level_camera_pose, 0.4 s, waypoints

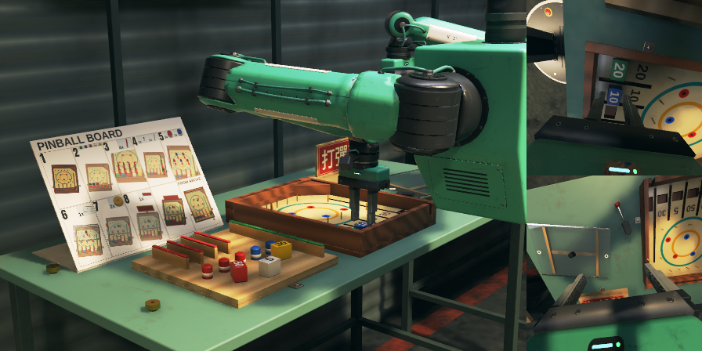R 358 270 1927, 0 100 0, -67 0 -74, 110. L 217 480 1570, -1 100 0, -72 0 69, 34. Base. Camera 519, -1 23 97, 100 2 0
R589568732500600500433500426110 L554620643499600500428500569034 B500500500

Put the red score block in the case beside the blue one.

L542611631499600499459500591043
